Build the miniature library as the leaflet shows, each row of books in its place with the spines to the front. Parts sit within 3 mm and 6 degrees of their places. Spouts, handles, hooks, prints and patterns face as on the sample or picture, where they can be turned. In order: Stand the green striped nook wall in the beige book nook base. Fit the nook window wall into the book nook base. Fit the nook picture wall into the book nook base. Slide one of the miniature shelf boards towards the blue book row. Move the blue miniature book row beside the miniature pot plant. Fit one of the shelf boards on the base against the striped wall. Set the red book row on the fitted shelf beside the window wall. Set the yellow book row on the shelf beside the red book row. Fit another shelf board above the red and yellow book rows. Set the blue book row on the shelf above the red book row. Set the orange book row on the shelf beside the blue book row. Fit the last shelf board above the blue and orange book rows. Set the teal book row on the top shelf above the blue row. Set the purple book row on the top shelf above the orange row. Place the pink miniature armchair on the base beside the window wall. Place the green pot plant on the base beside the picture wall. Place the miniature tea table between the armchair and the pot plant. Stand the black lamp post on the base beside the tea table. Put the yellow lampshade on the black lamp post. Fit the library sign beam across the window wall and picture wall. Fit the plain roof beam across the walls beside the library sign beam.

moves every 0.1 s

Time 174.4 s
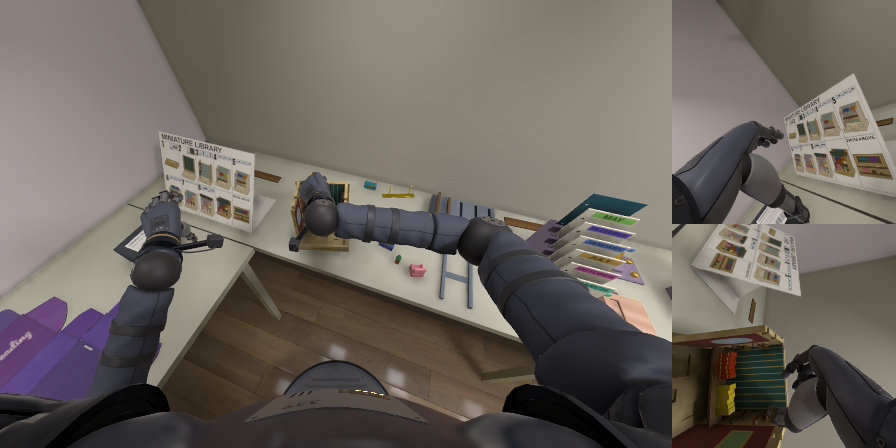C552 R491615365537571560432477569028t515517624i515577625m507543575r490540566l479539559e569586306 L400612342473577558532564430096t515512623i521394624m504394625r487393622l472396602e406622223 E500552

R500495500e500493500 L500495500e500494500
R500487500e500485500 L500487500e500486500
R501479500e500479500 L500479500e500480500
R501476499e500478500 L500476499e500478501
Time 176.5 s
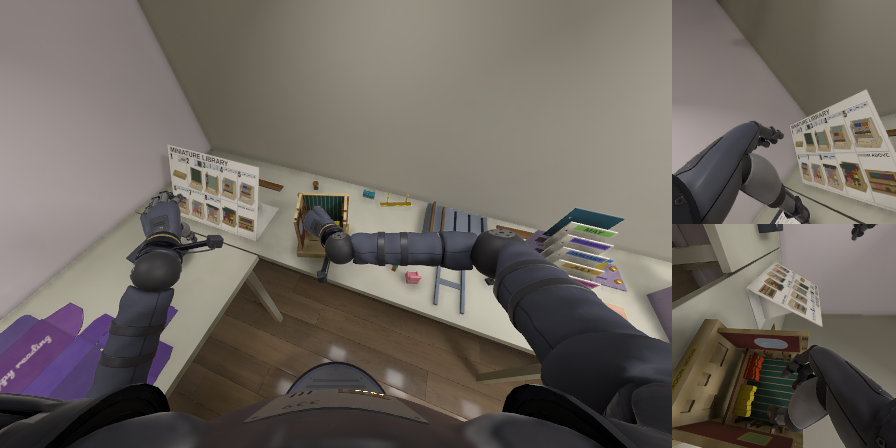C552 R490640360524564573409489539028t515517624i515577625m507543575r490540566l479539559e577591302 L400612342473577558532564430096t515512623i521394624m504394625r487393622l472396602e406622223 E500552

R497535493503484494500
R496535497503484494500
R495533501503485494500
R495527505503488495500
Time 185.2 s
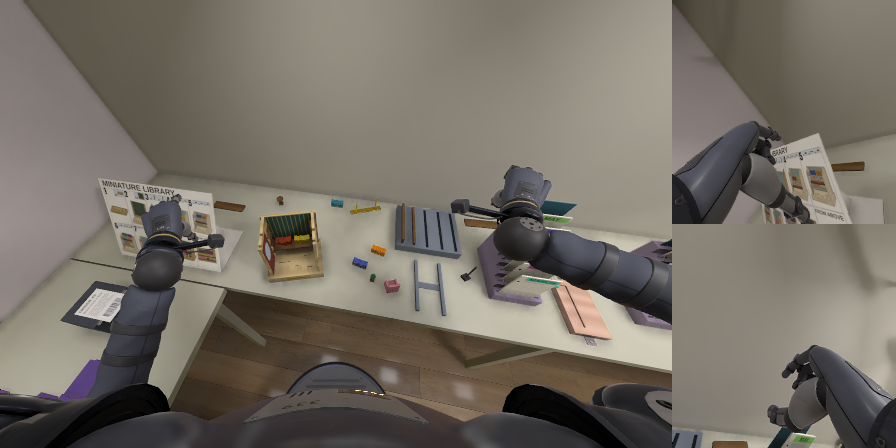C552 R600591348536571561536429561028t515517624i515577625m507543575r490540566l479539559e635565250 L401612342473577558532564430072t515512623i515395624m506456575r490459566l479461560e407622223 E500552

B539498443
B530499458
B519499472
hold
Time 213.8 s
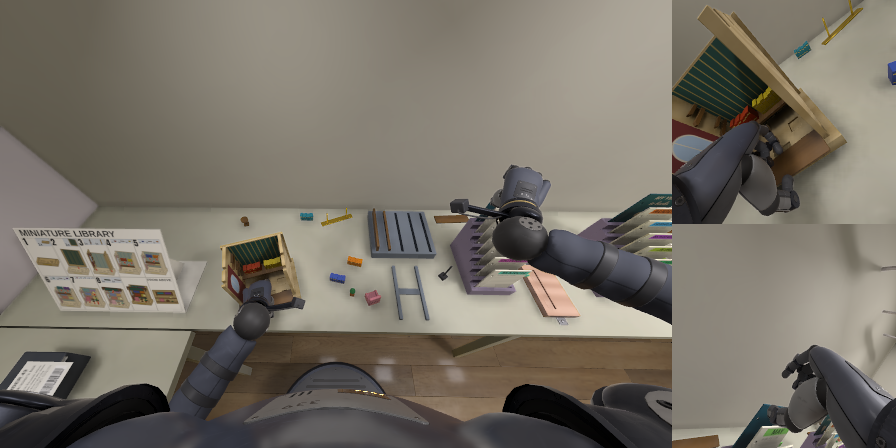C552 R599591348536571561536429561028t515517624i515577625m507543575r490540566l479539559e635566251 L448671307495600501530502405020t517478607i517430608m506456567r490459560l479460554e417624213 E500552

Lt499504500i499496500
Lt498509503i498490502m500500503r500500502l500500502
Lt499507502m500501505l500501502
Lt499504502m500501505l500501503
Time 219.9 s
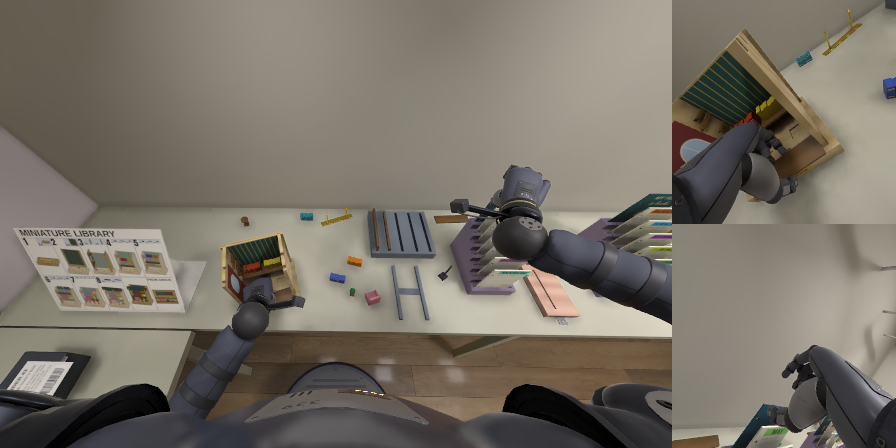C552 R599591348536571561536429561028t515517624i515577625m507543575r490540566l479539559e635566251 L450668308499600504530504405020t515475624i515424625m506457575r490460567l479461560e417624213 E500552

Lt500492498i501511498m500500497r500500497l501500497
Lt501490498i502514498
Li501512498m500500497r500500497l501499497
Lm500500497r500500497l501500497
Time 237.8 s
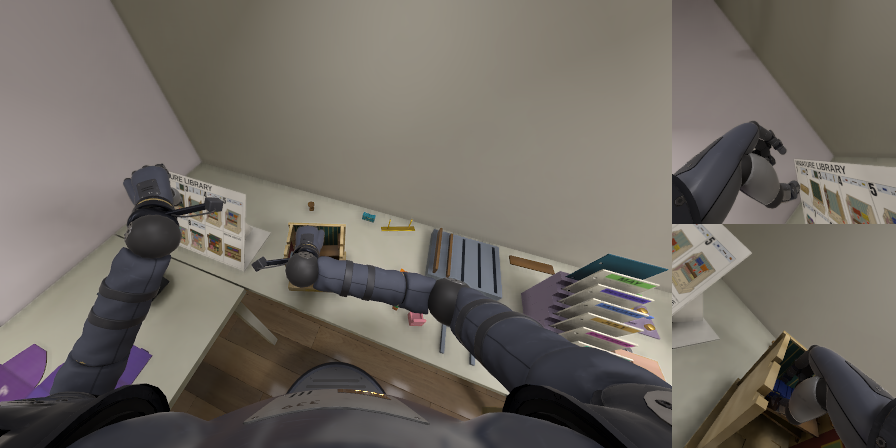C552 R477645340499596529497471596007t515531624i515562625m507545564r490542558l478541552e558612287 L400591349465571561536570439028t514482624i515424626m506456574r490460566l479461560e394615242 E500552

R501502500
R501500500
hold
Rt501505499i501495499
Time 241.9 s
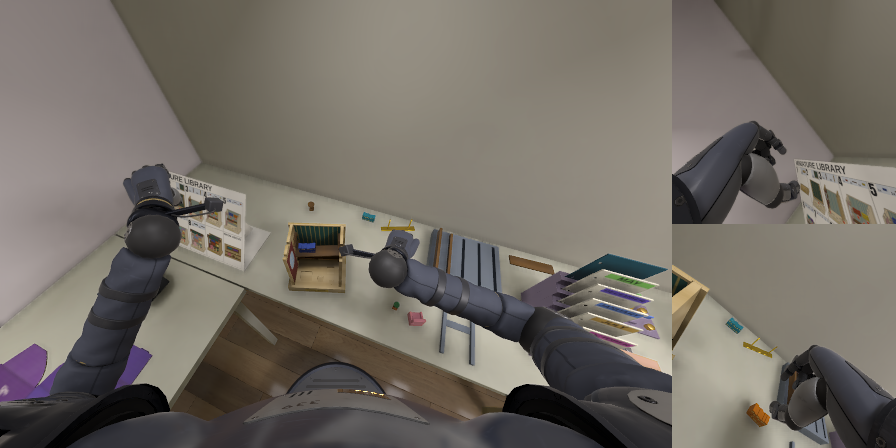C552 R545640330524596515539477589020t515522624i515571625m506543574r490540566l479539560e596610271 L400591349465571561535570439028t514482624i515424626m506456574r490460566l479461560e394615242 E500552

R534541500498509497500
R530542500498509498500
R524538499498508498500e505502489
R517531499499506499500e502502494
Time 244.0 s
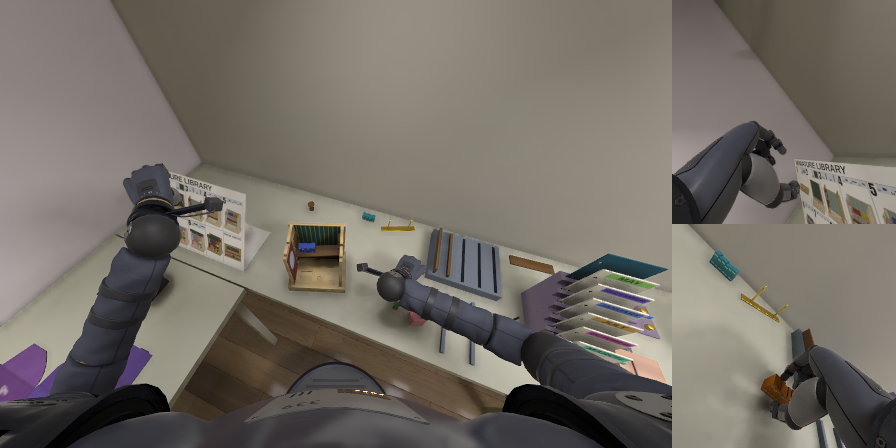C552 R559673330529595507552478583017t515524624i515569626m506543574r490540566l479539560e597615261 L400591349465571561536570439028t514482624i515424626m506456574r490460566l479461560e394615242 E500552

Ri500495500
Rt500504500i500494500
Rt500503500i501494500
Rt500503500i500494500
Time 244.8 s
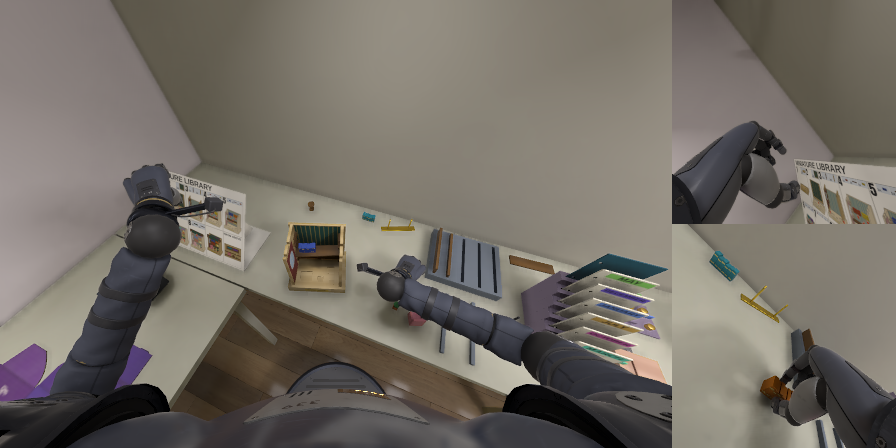C552 R559673330529595507552478583008t515528624i516560625m506543574r490540566l479539560e598615261 L400591349465571561536570439028t514482624i515424626m506456574r490460566l479461560e394615242 E500552

Ri501494498
Rt501508498m500500497r500500497l501500497
Rm500500497r500500497l501501498
Rm500500497l501501498
Rm500500497r500500497l500500498
R499498499
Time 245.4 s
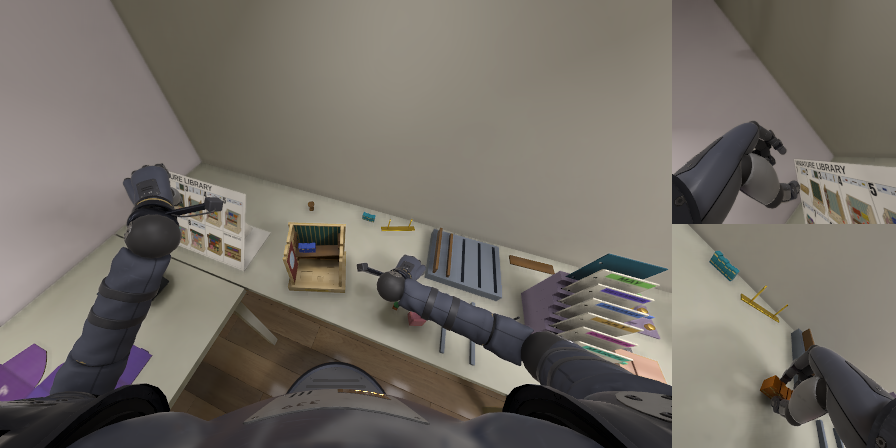C552 R559673330529595507552478583007t515530624i516560625m506544569r490540561l479540555e598615261 L400591349465571561536570439028t514482624i515424626m506456574r490460566l479461560e394615242 E500552

R499490498m500500497r500501498l500500498
R497481495e505495503
R491476483
R482474470500498499500m500501498r500501499l500501499
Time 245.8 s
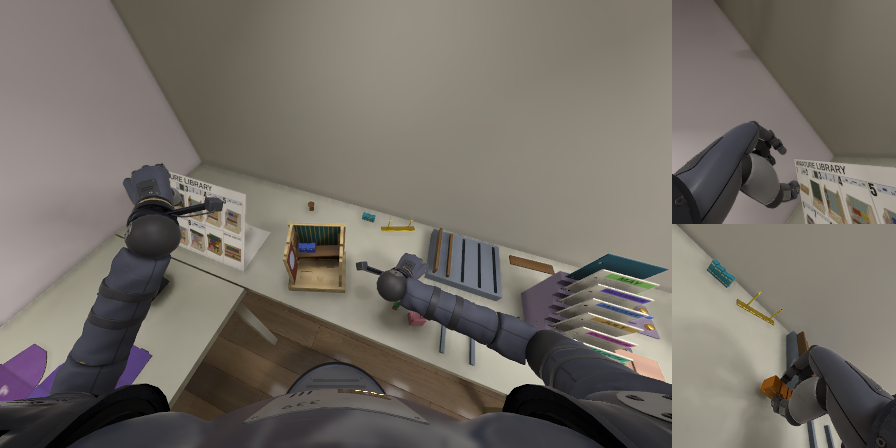C552 R557666326529595507552478583007t515530624i516560625m507544566r490541559l479540553e599614261 L400591349465571561535570439028t514482624i515424626m506456574r490460566l479461560e394615242 E500552

R473475464500495499500
R466475466501492499500
R460478471501490499500r499501499
R457479476501489499500e475515496
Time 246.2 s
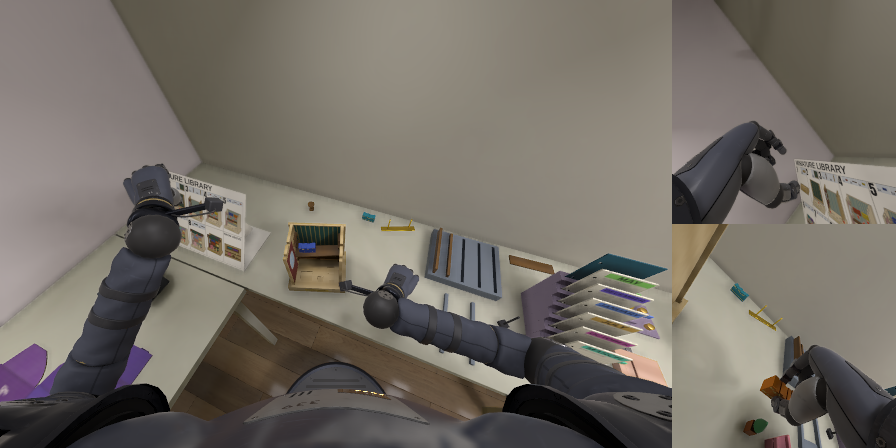C552 R543655313529595511542476588007t515530624i516560625m507545564r490541558l478541552e595617259 L400591349465571561536570439028t514482624i515424626m506456574r490460566l479461560e394615242 E500552

R453481480502489499500e466521487
R451483483502488499500e459524481
R450483486502488499500e456522478
R450484490501489500500e453518477
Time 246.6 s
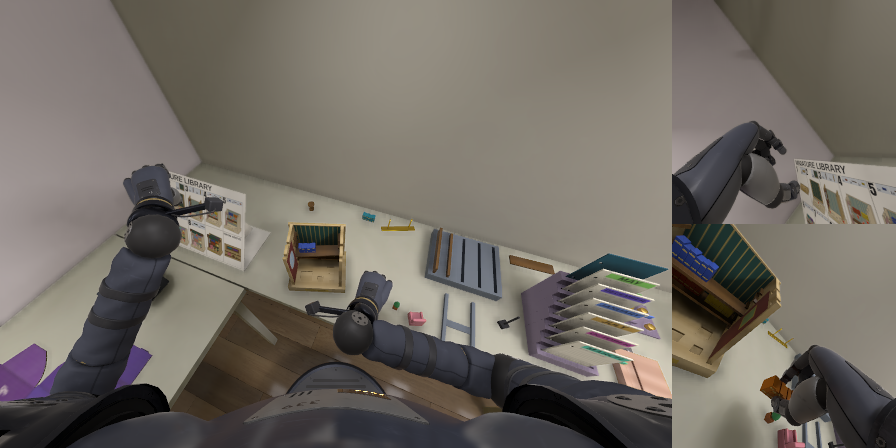C552 R525648306528594518528474592007t515530624i516560625m507545564r489542557l478541552e578626252 L400591349465571561536570439028t514482624i515424626m506456574r490460566l479461560e394615242 E500552

R449485495501489500500e452514478
R449486501502488500500e453510481
R452487511502488500500e460504498
R457489522502488500500
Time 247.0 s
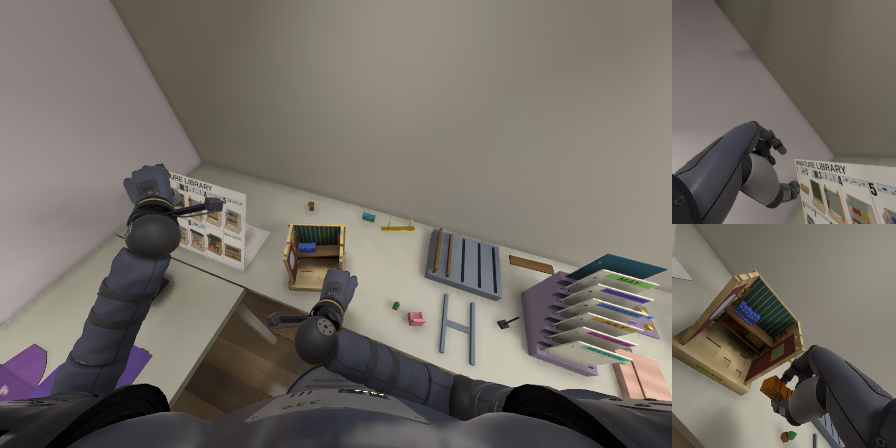C552 R500641306525594525510472595007t515530624i516560625m507545564r489542557l478541552e558631247 L400591349465571561536570439028t514482624i515424626m506456574r490460566l479461560e394615242 E500552

R469493536502489500500
R482497546502491500500e495492535
R494499544501494501500e503491533
R502501536e505493523
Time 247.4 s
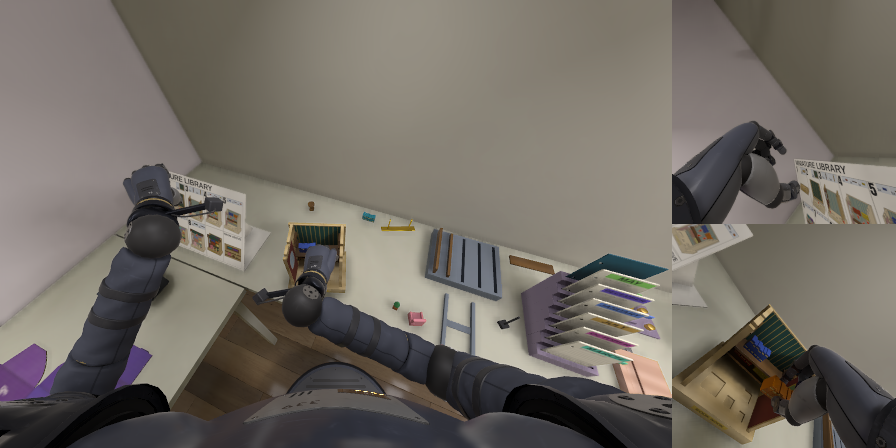C552 R491639321522593530498469595007t515530624i516560625m507545564r489542557l478541552e554628259 L400591349465571561536570439028t514482624i515424626m506456574r490460566l479461560e394615242 E500552

R504502523
R502501512
R501500505
hold
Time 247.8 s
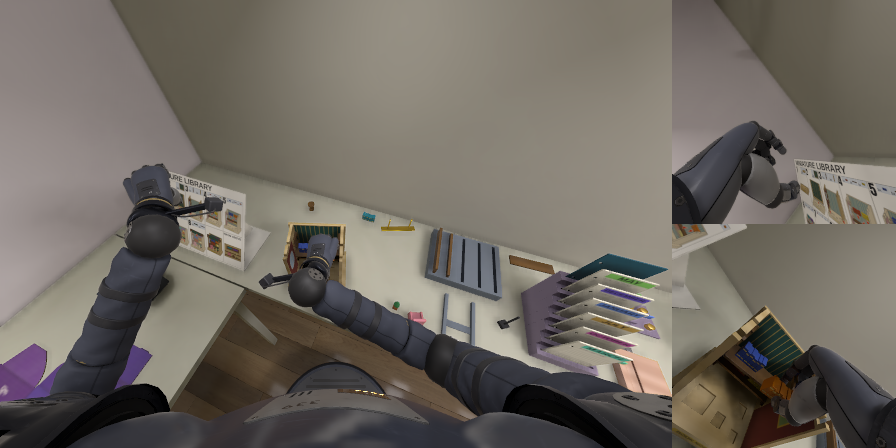C552 R492640330521593530497470595007t515530624i516560625m507545564r489542557l478541552e554626263 L400591349465571561536570439028t514482624i515424626m506456574r490460566l479461560e394615242 E500552

hold
hold
R501502509
R502505518
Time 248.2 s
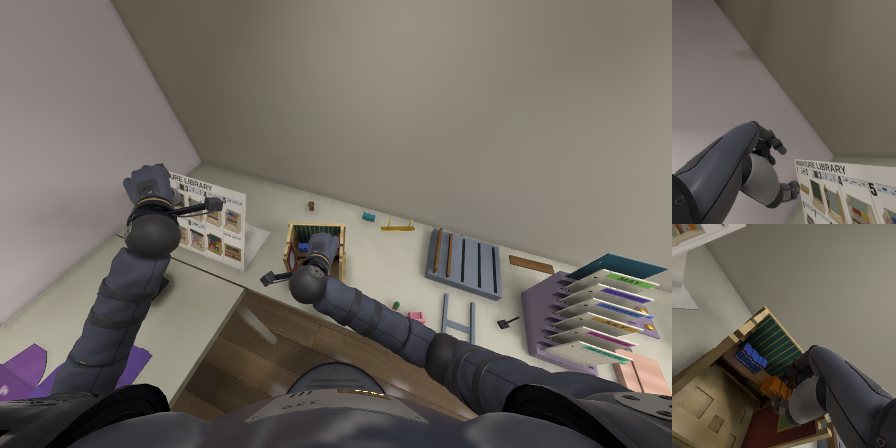C552 R492640333521593530497469595007t515530624i516560625m507545564r489542557l478541552e554626263 L400591349465571561536570439028t514482624i515424626m506456574r490460566l479461560e394615242 E500552

R502508523
R502509523501499500500
R501509515
R501507507
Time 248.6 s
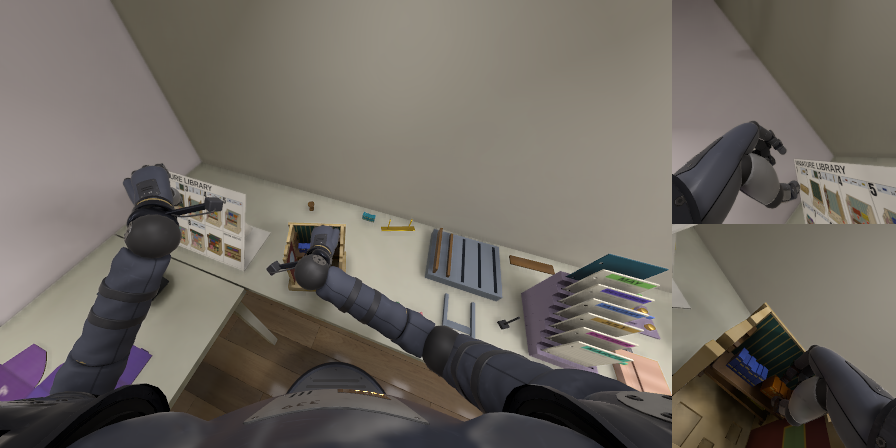C552 R493644340521593531496469595007t515530624i516560625m507545564r489542557l478541552e554625266 L400591349465571561536570439028t514482624i515424626m506456574r490460566l479461560e394615242 E500552

R501505501
hold
hold
R500500500
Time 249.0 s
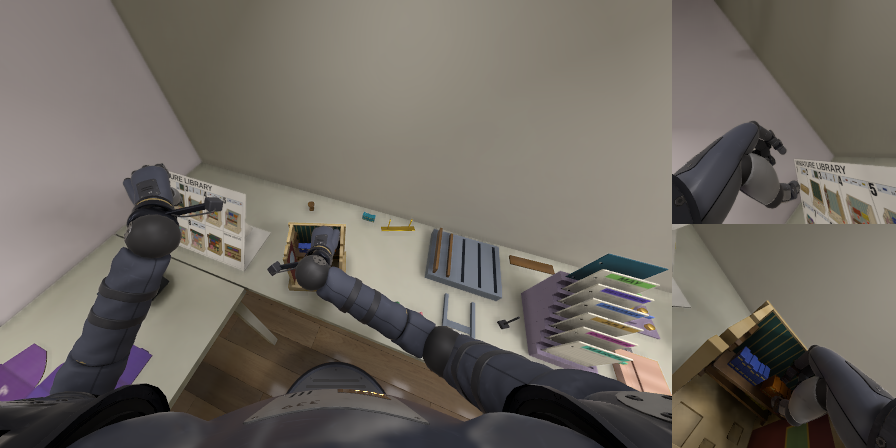C552 R493645341521593531496469595007t515530624i516560625m507545564r489542557l478541552e555625266 L400591349465571561536570439028t514482624i515424626m506456574r490460566l479461560e394615242 E500552

Rt500505499i500496499
Rt500502500i500499500
Rt500499500i500501500
Rt500498500i500502500
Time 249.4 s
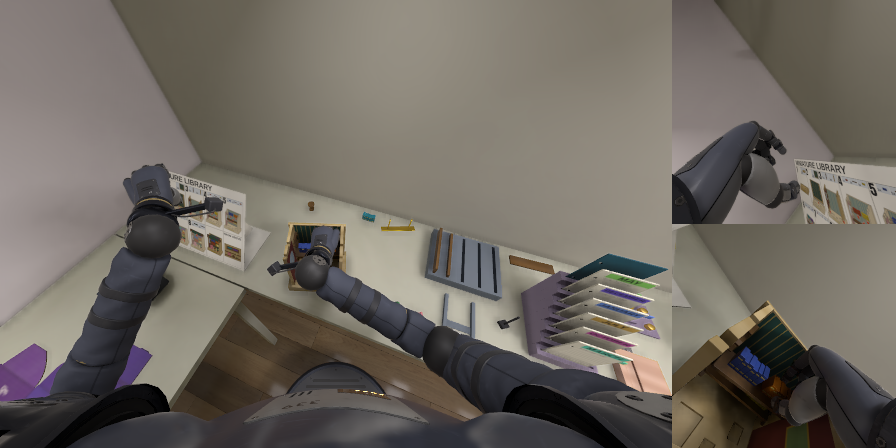C552 R493645341521593531496469595009t515529624i516561625m507545564r489542557l478541552e554625266 L400591349465571561536570439028t514482624i515424626m506456574r490460566l479461560e394615242 E500552

Rt500496500i500503500
Rt500496500i500503500
Rt500498500
hold
R500499500
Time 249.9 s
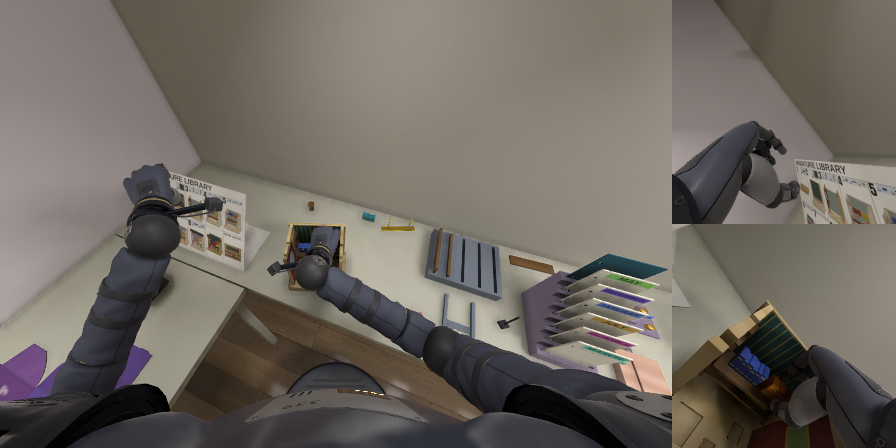C552 R493645341521593531496469595014t515525624i516564625m507545564r489542557l478541552e554625266 L400591349465571561536570439028t514482624i515424626m506456574r490460566l479461560e394615242 E500552

R500492500
R500485500e499497506
R500482497e499497506
R500483494i500502500m500500502r500499502l500500501e498498503
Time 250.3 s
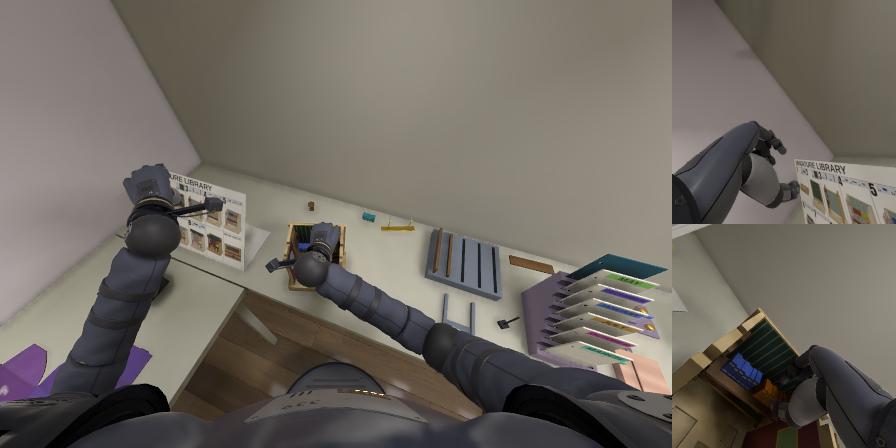C552 R493640340521593531496469595014t515525624i516565625m507545564r489542557l478541552e554624268 L400591349465571561536570439028t514482624i515424626m506456574r490460566l479461560e394615242 E500552

R500487494i499503500m500501504r500499504l500499504e498500501
R500492495m500501504e499500501
R500496497m500499506l500500503
Ri500501500m500499504r500500502l500500502
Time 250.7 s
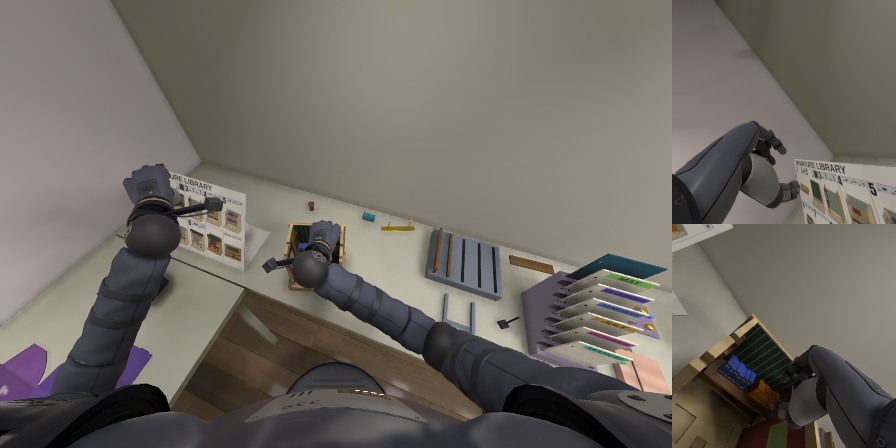C552 R493636338521593531496469595016t515525624i515568625m507545569r490541561l478540556e554624268 L400591349465571561536570439028t514482624i515424626m506456574r490460566l479461560e394615242 E500552

hold
Rm500500502r500500502l501500502
Rt500495500i500504500r500500502
R499501497499497498500t500491500i500508500m500500502r500500502l501500501
R498501493499494496500r500500502l500499501
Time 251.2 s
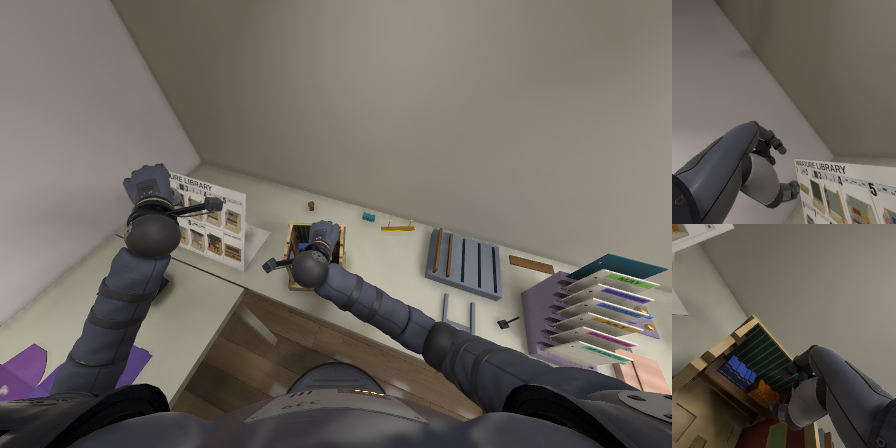C552 R492636338521593531494469595022t515521624i515572625m507544573r490541564l478540558e554624268 L400591349465571561536570439028t514482624i515424626m506456574r490460566l479461560e394615242 E500552

R497501489499490494500m500500501
R496502486499487492500r500499501
R496503484499485491500l501500501
R496503484499484491500
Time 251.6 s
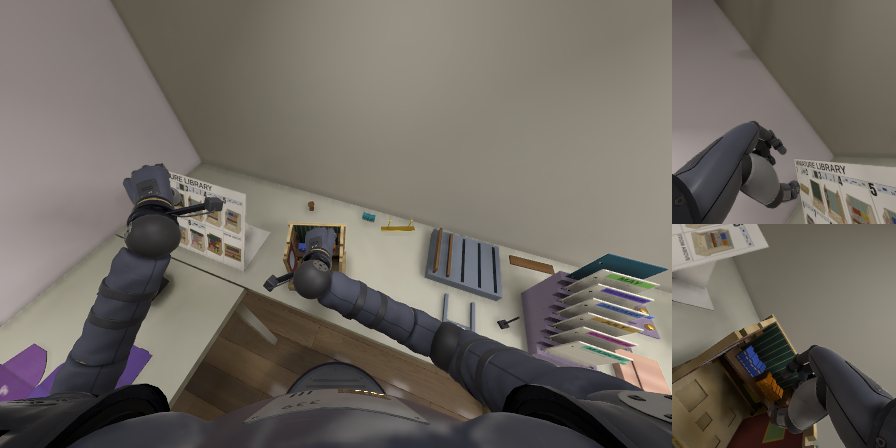C552 R491637332525590534474472592029t515517624i515577625m507544574r490540566l478539559e558624268 L400591349465571561536570439028t514482624i515424626m506456574r490460566l479461560e394615242 E500552

R497503484499484491500
R496504484500484490500
R496504484501483490500
R496504484502483491500e515496505
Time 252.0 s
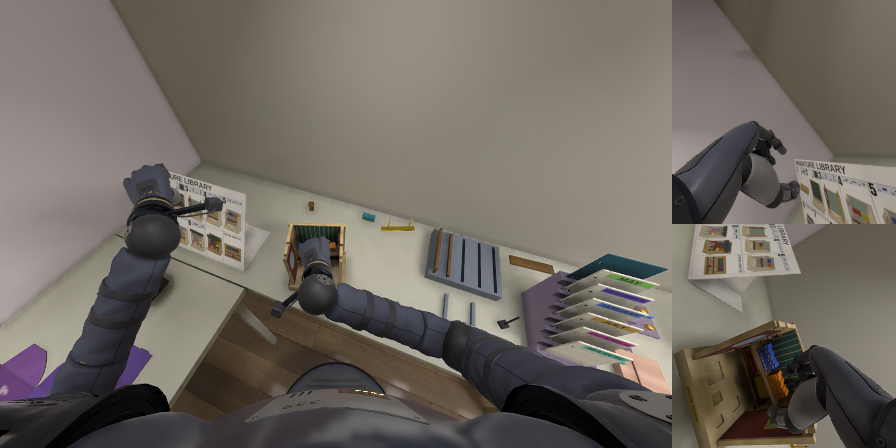C552 R489638326529586541448478583029t515516624i515577625m507544574r490540566l479539560e564623269 L400591349465571561536570439028t514482624i515424626m506456574r490460566l479461560e394615242 E500552

R497505484502484491500e515495505
R497505484502484491500
R496506485503484491500
R495508487504484491500
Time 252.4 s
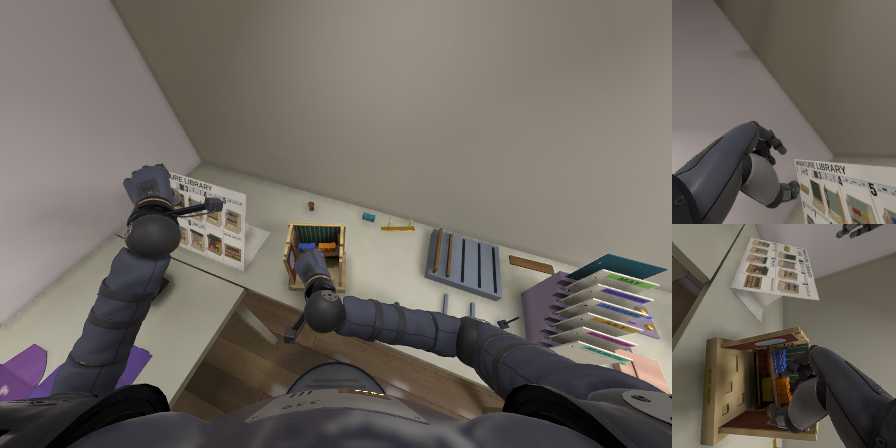C552 R488640319529580552427484567029t515516624i515577625m507544574r490540566l479539560e569622270 L400591349465571561536570439028t514482624i515424626m506456574r490460566l479461560e394615242 E500552

R494511493505484492500
R495512500505484492500
R495512506505484492500
R496511510505484493500
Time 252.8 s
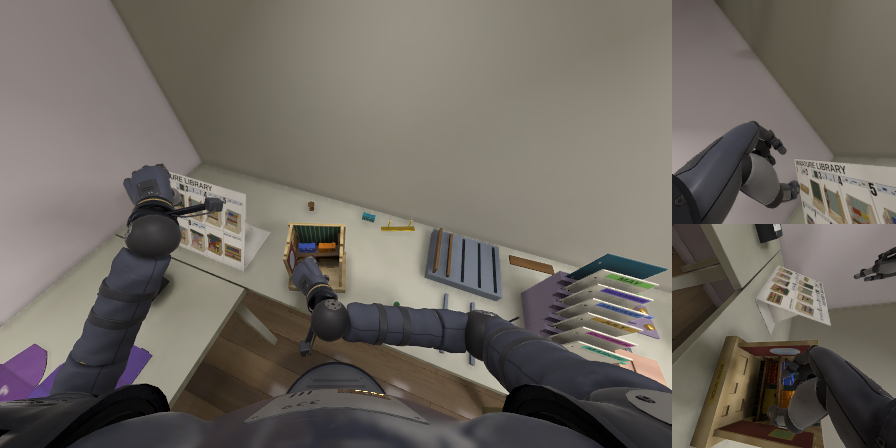C552 R485645319525572564412490546029t515516624i515577625m507544574r490540566l479539560e574619273 L400591349465571561536570439028t514482624i515424626m506456574r490460566l479461560e394615242 E500552

R496510511506484494500
R497508512507484494500e513486516
R497509512507484494500
R498508513507484494500
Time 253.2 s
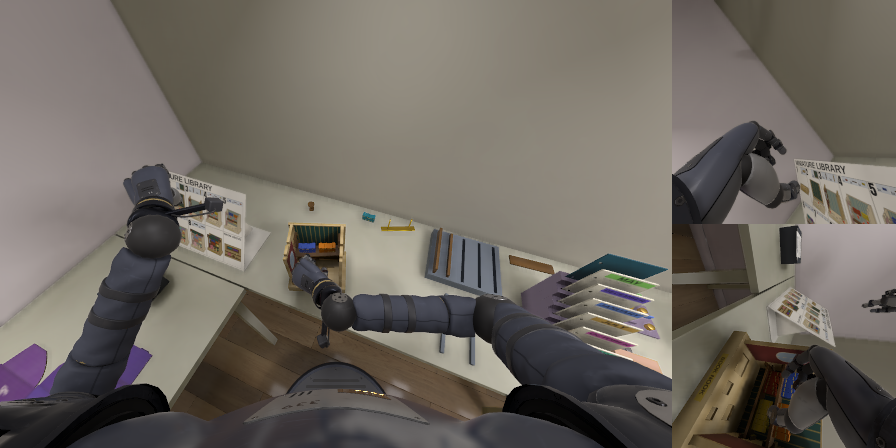C552 R483648325515563576403495523029t515516624i515577625m507544574r490540566l479539560e579614280 L400591349465571561536570439028t514482624i515424626m506456574r490460566l479461560e394615242 E500552

R499507511506486495500
R499505509505489497500
R499503505503493498500
R500501503502496499500
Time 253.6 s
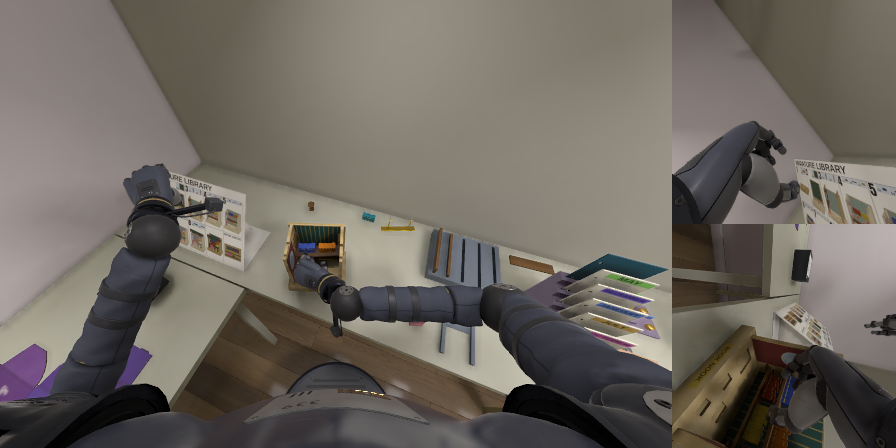C552 R482651328505557582400500506029t515516624i515577625m507544574r490540566l479539560e582610283 L400591349465571561536570439028t514482624i515424626m506456574r490460566l479461560e394615242 E500552

hold
hold
hold
R500500504
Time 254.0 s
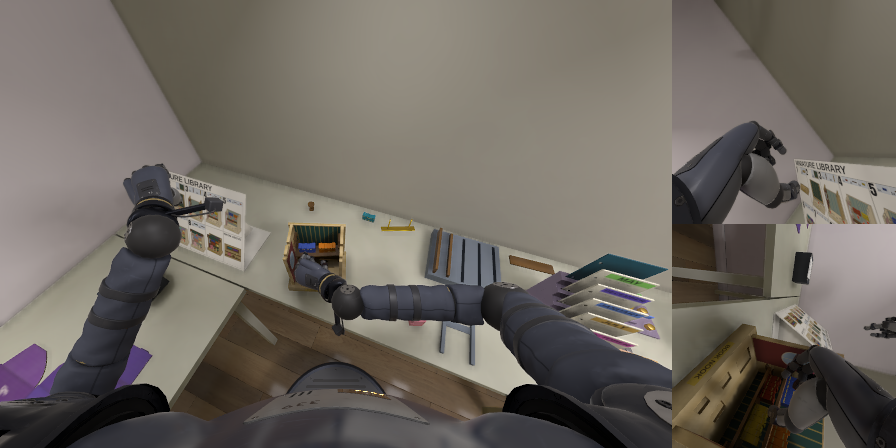C552 R482651329504556583400500505029t515516624i515577625m507544574r490540566l479539560e583609283 L400591349465571561536570439028t514482624i515424626m506456574r490460566l479461560e394615242 E500552

R501501508
R501500509
R501500507
R500500506
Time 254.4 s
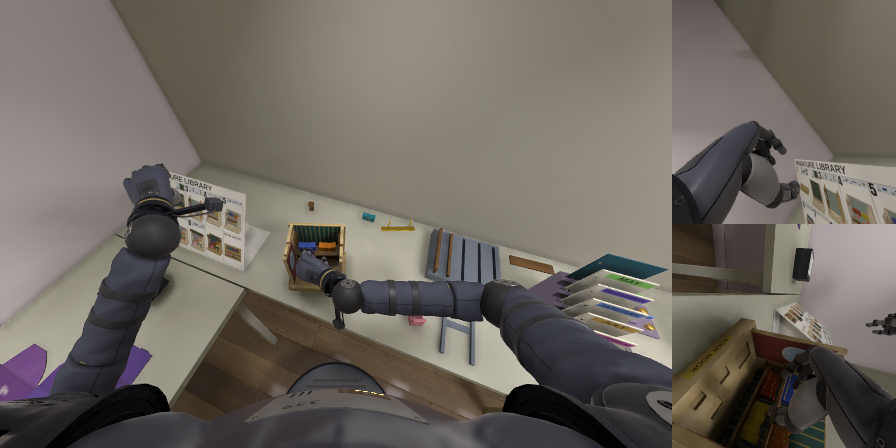C552 R482651332504556583400500505029t515516624i515577625m507544574r490540566l479539560e583609284 L400591349465571561536570439028t514482624i515424626m506456574r490460566l479461560e394615242 E500552

R500500505
R500499505
R500499505
R500500505
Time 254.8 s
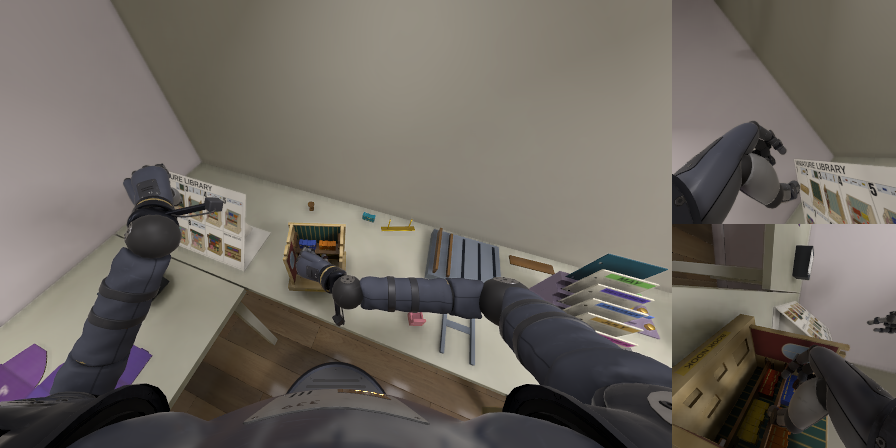C552 R482651335504556583400500505029t515516624i515577625m507544574r490540566l479539560e583608285 L400591349465571561536570439028t514482624i515424626m506456574r490460566l479461560e394615242 E500552

R501500504
R501500503
R500500501
hold
hold
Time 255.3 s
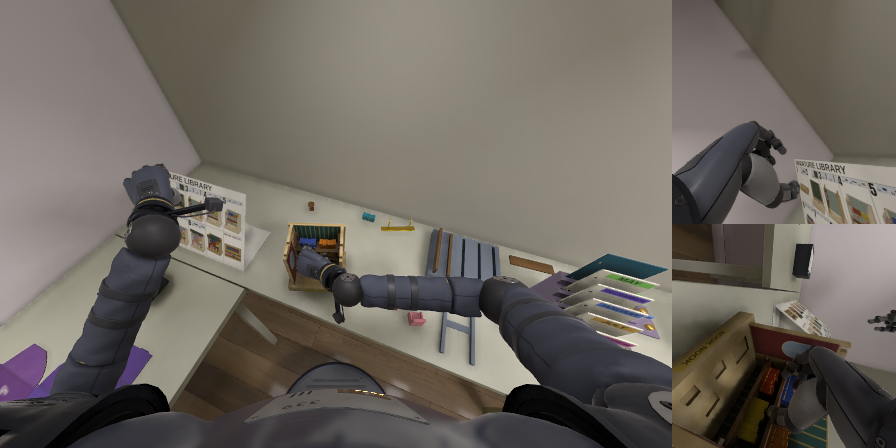C552 R482651336504556583400500505029t515516624i515577625m507544574r490540566l479539560e582608286 L400591349465571561536570439028t514482624i515424626m506456574r490460566l479461560e394615242 E500552

hold
hold
R502499494
R503498488
R503497486e505500497
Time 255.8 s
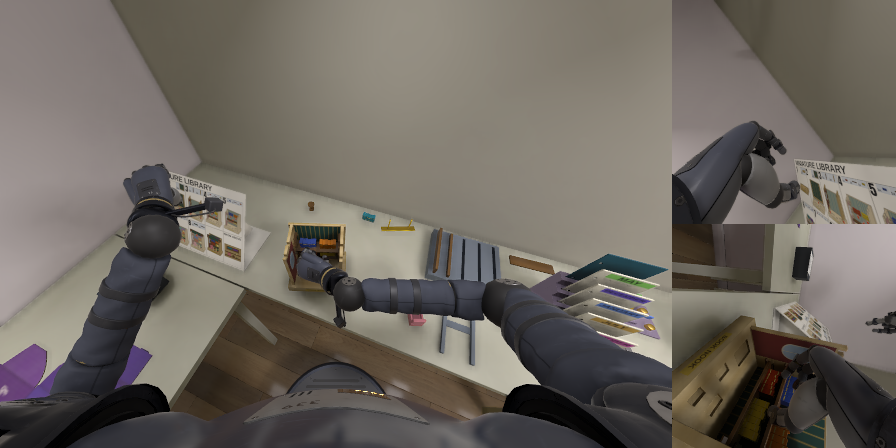C552 R483650333504556583400500505029t515516624i515577625m507544574r490540566l479539560e583608284 L400591349465571561536570439028t514482624i515424626m506456574r490460566l479461560e394615242 E500552

R502497487
R502497491
R501499494
hold
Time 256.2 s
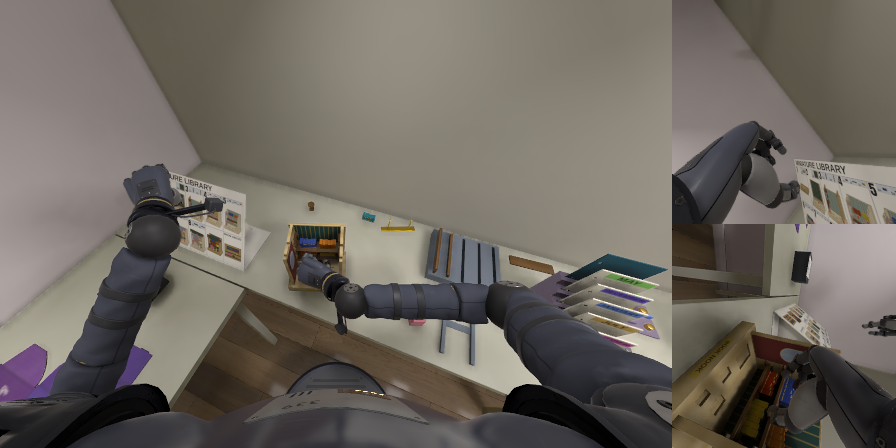C552 R484649329504556583400500505029t515516624i515577625m507544574r490540566l479539560e585608283 L400591349465571561536570439028t514482624i515424626m506456574r490460566l479461560e394615242 E500552

R500500499
hold
hold
R501500489499503500500t500499500i500501500
R504500477498507501500
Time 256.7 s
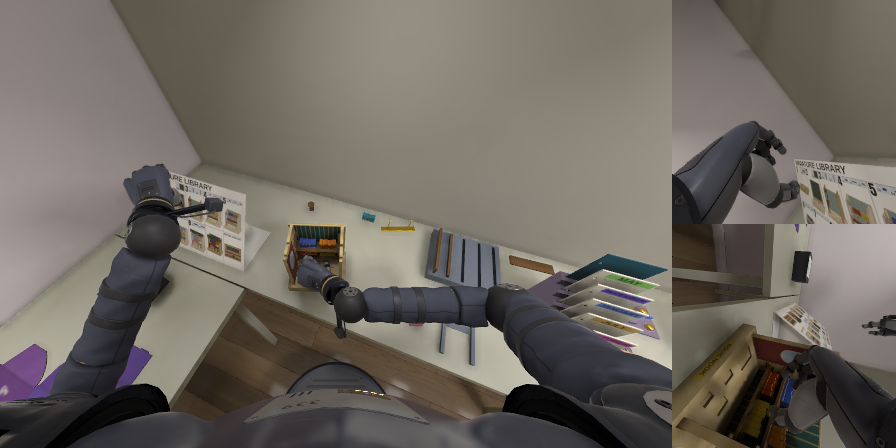C552 R484650326507557582400500508029t515516624i515577625m507544574r490540566l479539560e584609282 L400591349465571561536570438028t514482624i515424626m506456574r490460566l479461560e394615242 E500552

R510500465498510501500
R518501458497513501500e503518473
R531502462496516501500e511513471
R543502472496517501500e521506471
